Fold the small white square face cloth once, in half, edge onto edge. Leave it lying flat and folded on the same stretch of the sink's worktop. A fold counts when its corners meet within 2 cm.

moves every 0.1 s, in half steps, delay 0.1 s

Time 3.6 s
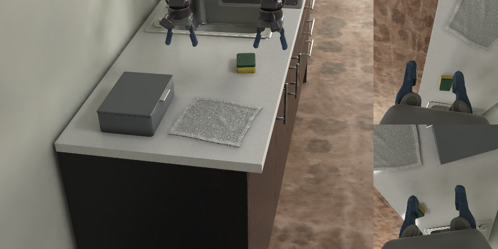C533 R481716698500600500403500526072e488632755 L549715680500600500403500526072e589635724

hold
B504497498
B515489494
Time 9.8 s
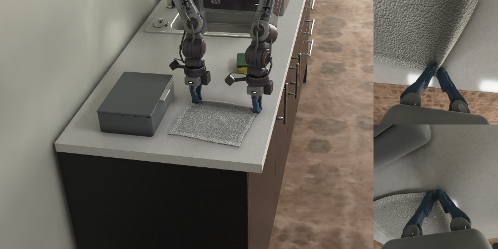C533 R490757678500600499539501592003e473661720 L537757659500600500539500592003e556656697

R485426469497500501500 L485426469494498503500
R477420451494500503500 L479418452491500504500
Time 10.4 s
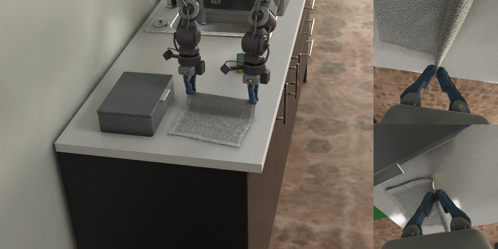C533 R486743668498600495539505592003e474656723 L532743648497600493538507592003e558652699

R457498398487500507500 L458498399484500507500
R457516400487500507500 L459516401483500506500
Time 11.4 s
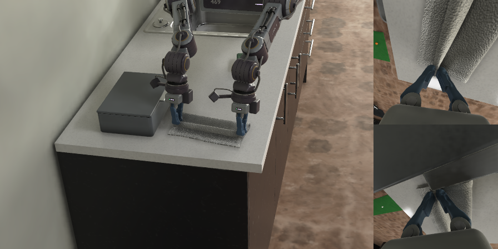C533 R475754642494599484539517591003e482688714 L522754623492598480538521590003e556684689

hold
hold
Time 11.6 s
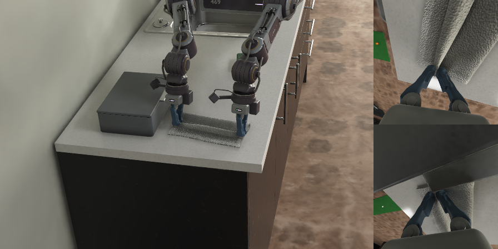C533 R475754642494599484539517591003e482688714 L522754623492598480538521590003e556684689

R498500499500500500521 L500500500500500500521
R498498499 L499498497
R498496499 L499496497
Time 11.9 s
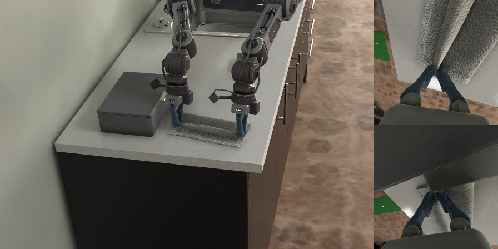C533 R475754642494599484539517591003e482688714 L522754623492598480538521590005e556684689

R498492499 L499492497
R498486499 L499486497
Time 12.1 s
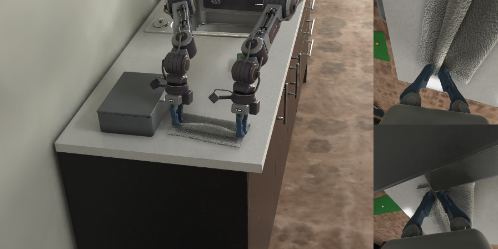C533 R475754642494599484539517591008e482688714 L522754622492598480538521590014e556684689

R498476499 L499476497
R500454500 L500454500
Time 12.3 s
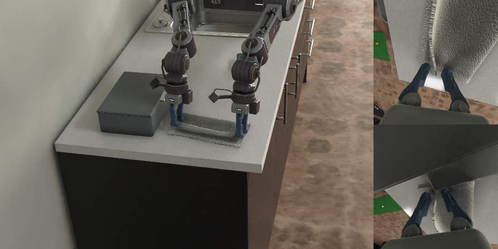C533 R475754642494599484539517591023e482688714 L522753622492598480538521590024e556684689

R503432504 L502432505
R510412519 L509412521
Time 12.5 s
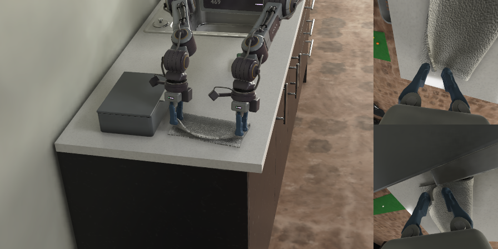C533 R475751642494599484539517591024e482686714 L521751622492598480538522590024e556682689

R517400539 L515400538
R525404558 L523404557
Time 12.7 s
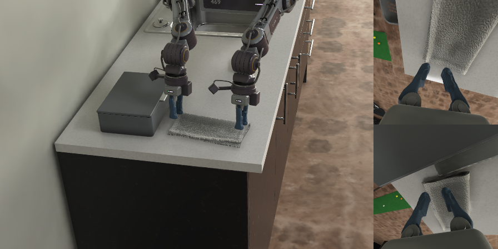C533 R475745642494598484539517591024e481680715 L522745623492598480538522590024e556676689

R529414567 L527416566
R524440555 L522442554
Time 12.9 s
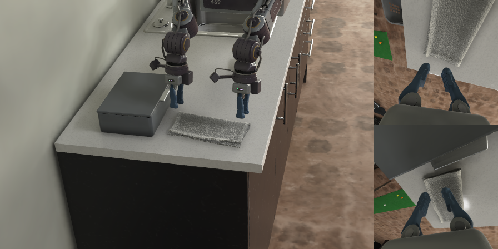C533 R476738646494598484539518590024e480669717 L523737626491598480538522590024e557665692

R515466534502498501500
R507486516
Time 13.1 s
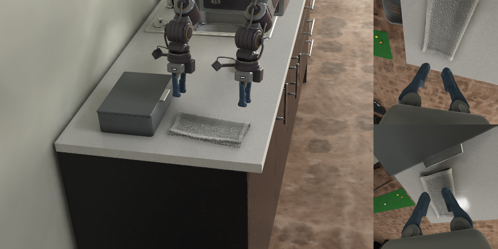C533 R479731652494598483539518591024e478658721 L526731632491597479538522590024e558655697

L502496505
hold
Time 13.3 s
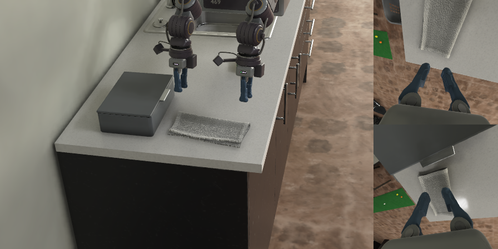C533 R479730652494598484538518591024e478658721 L526730633491598480538522590024e558654698

hold
hold
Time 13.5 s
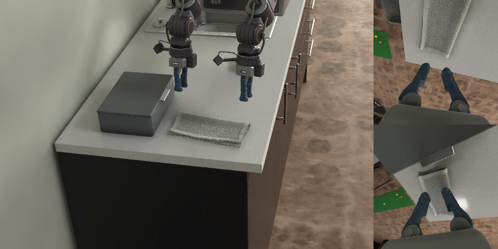C533 R479730653493598484538517591024e478658721 L526730633492598480538522590024e558654698

hold
hold
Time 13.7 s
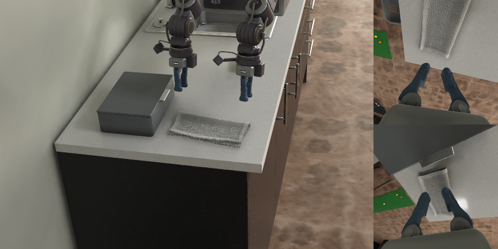C533 R479730653493598484538517591024e478658721 L526730633492598480538522590024e558654698

hold
hold
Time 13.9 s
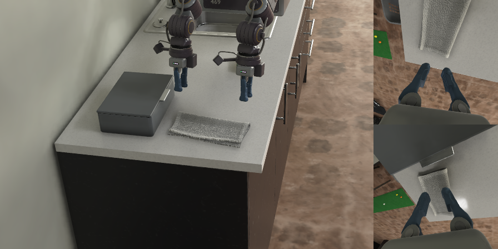C533 R479730653493599484538517591024e478658721 L526730633492598480538521590024e558654698

hold
hold
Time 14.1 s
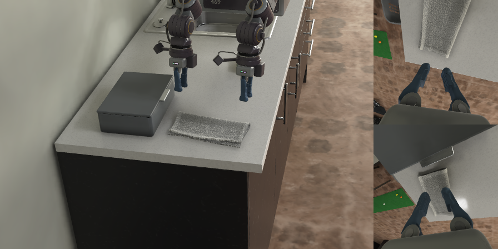C533 R479730653493599484538517591024e478658721 L526730633492598480538521590024e558654698

hold
hold
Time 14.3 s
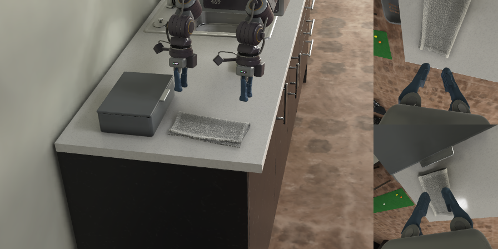C533 R479730653494599484538517591024e478658721 L526730633492598480538521590024e558654698

done
